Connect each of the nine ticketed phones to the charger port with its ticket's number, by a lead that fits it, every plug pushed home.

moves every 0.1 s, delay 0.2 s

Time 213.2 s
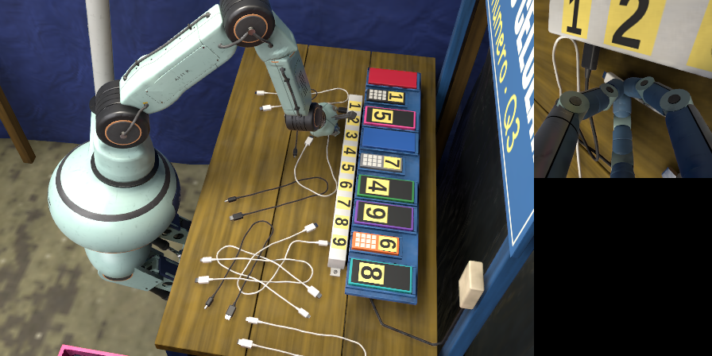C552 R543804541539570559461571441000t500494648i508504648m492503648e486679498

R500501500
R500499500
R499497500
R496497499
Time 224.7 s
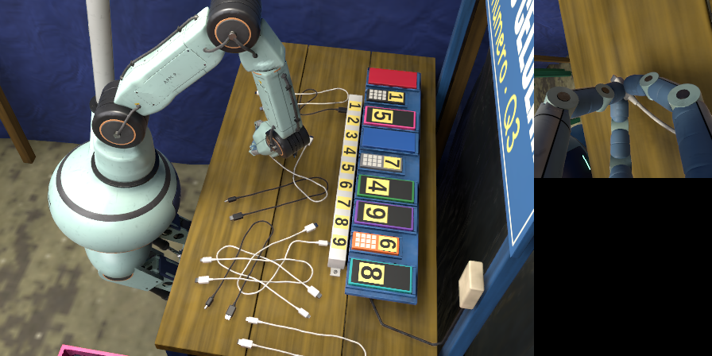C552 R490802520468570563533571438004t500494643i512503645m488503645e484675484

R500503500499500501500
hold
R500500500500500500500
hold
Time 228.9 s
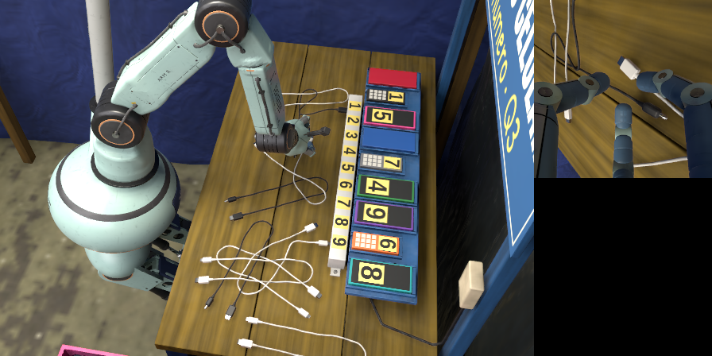C552 R521796519532571563467571437030t500477646i520512647m480512647e476668483

R506512510
R504511509
R503510507
R503508506
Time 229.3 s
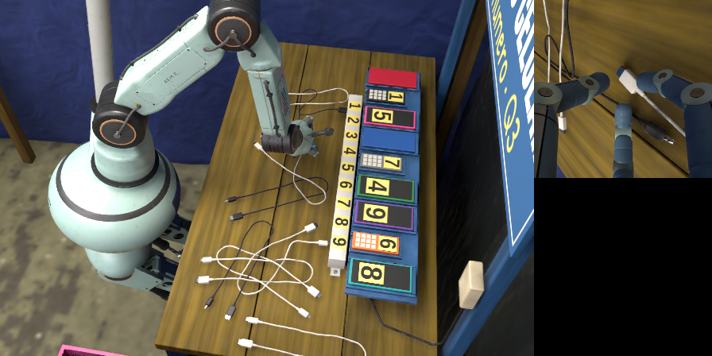C552 R523801523532571563468571437030t500477646i520512647m480512647e481673486

R502506504
hold
hold
hold
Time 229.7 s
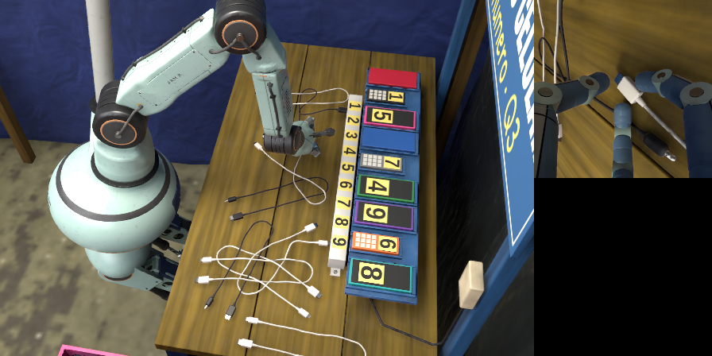C552 R524803524532571563468571437028t500477646i520510646m481510646e483675487

R500502501t500511500i490496500m510495500
R500503501t500502499i497500499m503499499
R501503500t500506498i492497497m508497497
R501502500t500506497i491497496m509496496
R500502500i491497497
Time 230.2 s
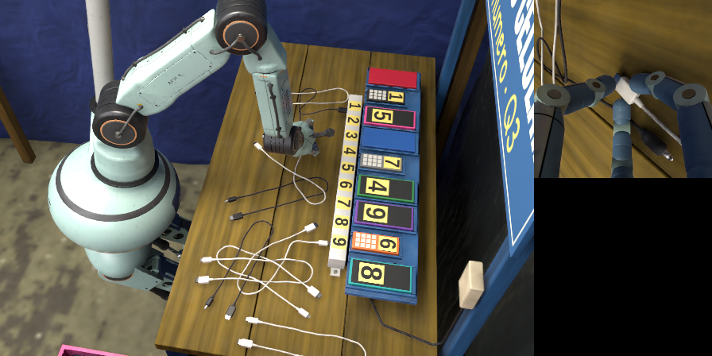C552 R524804524532571563468571437018t500482646i515507645m485507645e484675487

hold
hold
hold
hold
R500495500500499499500
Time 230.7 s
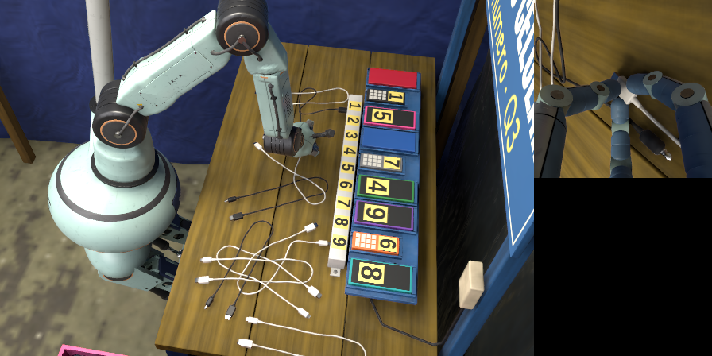C552 R524804524532571563468571437011t500489643i514504645m486504645e484676487

R501490501500497497500t500504498i487496494m513496494
R501489501499492495500t500508496i482493490m518493490
R501492500497487494500
R502494501495482493500
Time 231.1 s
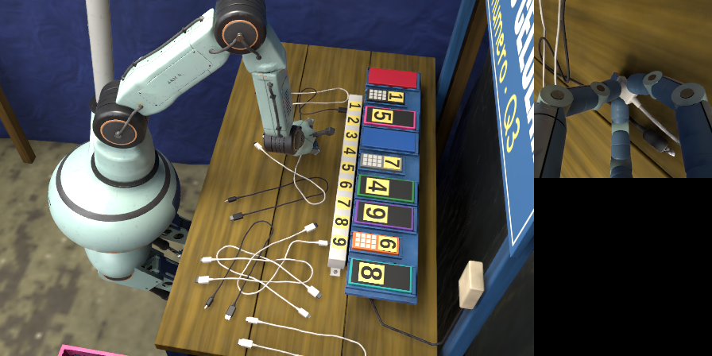C552 R525801525531570565475571435007t500493642i514503645m486503645e482674487

R502494502494478492500
R502493502494476491500
R502494502494475490500
R502495502494475490500
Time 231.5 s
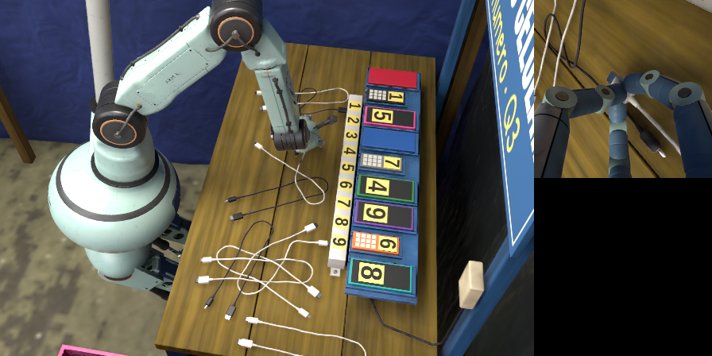C552 R525798525519573566505567425005t500495641i513502644m486501645e481672486

R502495502493476491500
R502495503493476491500
R502496504493476490500i482496491
R503496504492475490500
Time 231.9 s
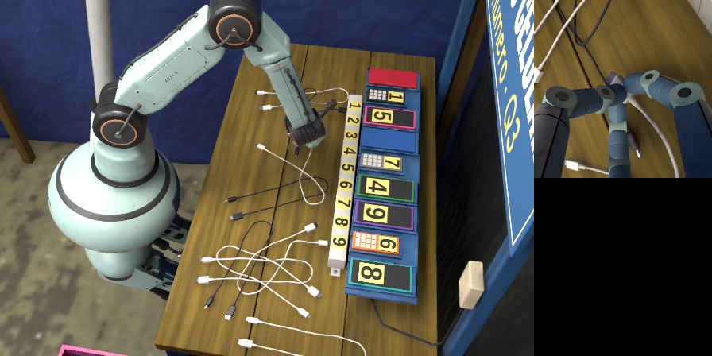C552 R526796526507577563537557427005t500495641i513502644m486501645e480671488

R503496503492476491500m518497491
R502497504492476491500
R502498504492476491500
R503498504492475492500
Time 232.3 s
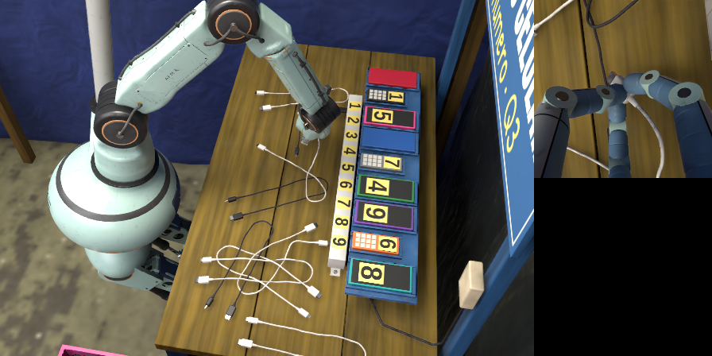C552 R526795527497584555569541441005t500495641i513501644m486501645e479671491

R503498504492476492500
R502498505491476492500
R502498504491475492500
R502499504491475492500
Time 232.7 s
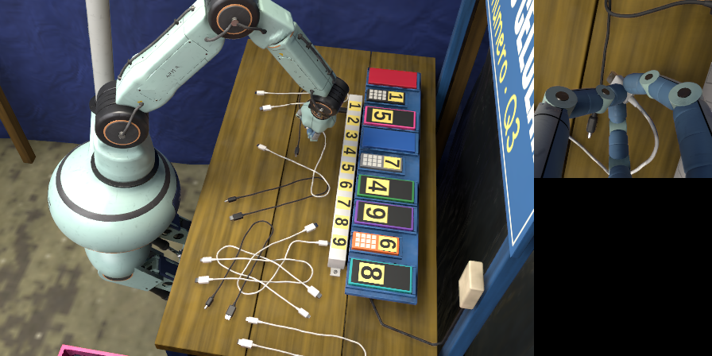C552 R527794529490592539593523471005t500495641i513501644m486501645e478670496

R502499504491476493500
R502499505491476493500
R502500505491475493500
R502500504491475493500
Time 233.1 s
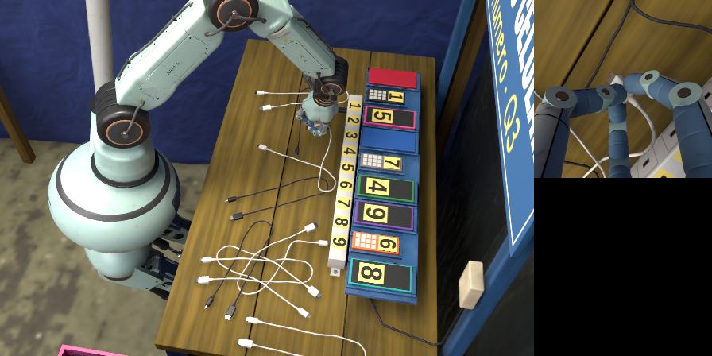C552 R528794530489597524599512501005t500495641i513501644m486501645e477670501

R502500504491476494500
R502500504490476494500
R502501504490475494500
R502501504490475495500
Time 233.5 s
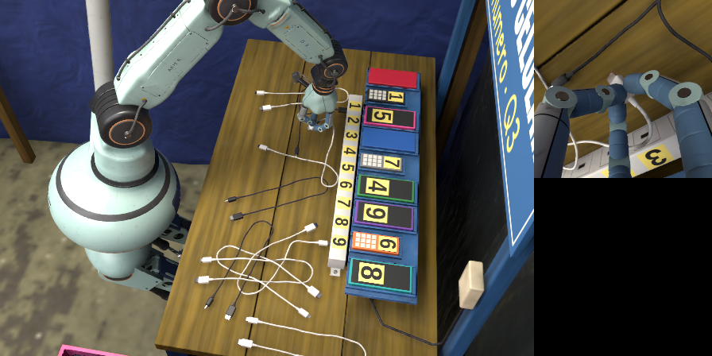C552 R529794531494600504591504541005t500495641i513501644m486501645e476670506

R502501504490475495500
R502500505489475495500
R501501504489476495500m519497491
R501501504489476496500
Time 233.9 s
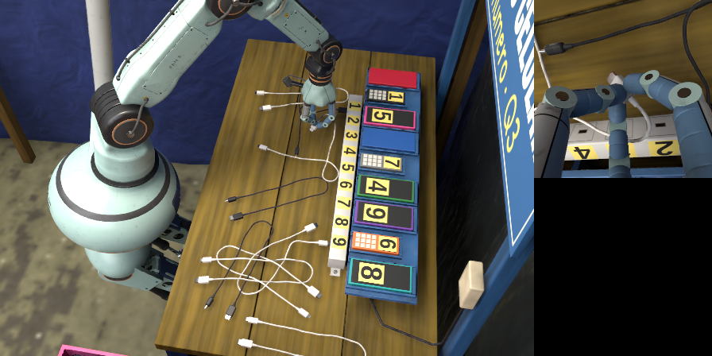C552 R531794533503599487570507571005t500495641i513501644m486501645e475671512

R501501503490475496500
R502502503489475496500t500501500
R501502503489476497500
R502502504489476497500
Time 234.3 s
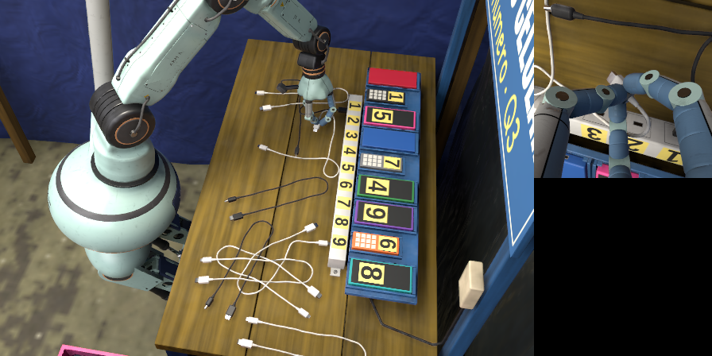C552 R532794534514596476544515588005t500495641i513501644m486501645e473671516

R502502503489476497500m519498490
R501502503488475498500
R502502503488476498500
R502502503489476498500
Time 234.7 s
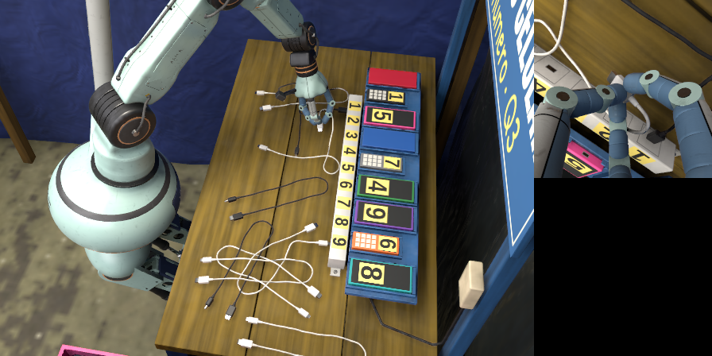C552 R533795535528590468511530595005t500495641i513501644m487501645e471672521

R502502503489475498500
R502502503488475498500
R502503503488476498500
R503503502489476499500i481497490
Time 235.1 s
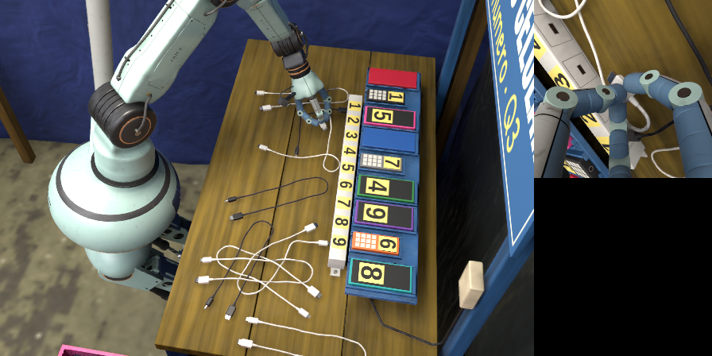C552 R534796536543583466477547585005t500495641i514501645m487501645e470673523

R503503502489475499500
R503503502489475499500
R503504502489476499500
R504504502489476499500
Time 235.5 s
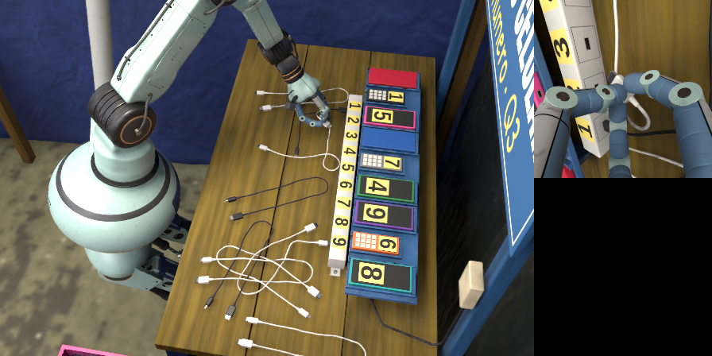C552 R536797537558576472447562558005t500495641i513501644m487501645e470674525

R505503502489476499500
R505503501490479499500
R505504501492482499500
R507504501495488499500
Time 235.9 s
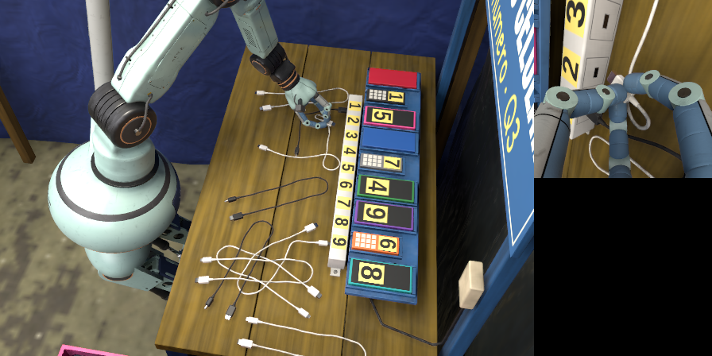C552 R538798538566572480434569529005t500495641i513501644m487501645e472675524

R508505500497493499500
R506503500t500502499
R502501500
hold
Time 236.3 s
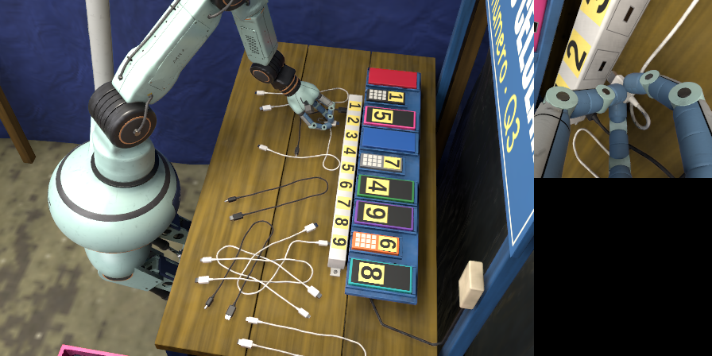C552 R541800539570570486431571513005t500495641i513501644m487501645e474676524

Rt500501499
R501500500
R504500499
R506500499501499501500
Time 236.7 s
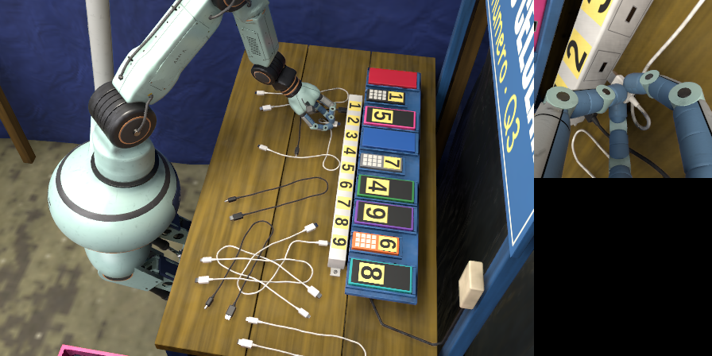C552 R541800539570570486431571514005t500495641i513501644m487501645e474677524

R507500499
R506500499
R504501500
R503500500
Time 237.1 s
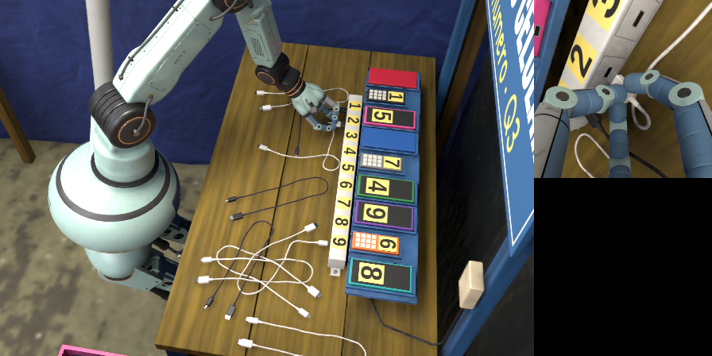C552 R544800538569571487431571514005t500495641i513501644m487501645e475677523

R503500499
R504500499
hold
Ri481497490
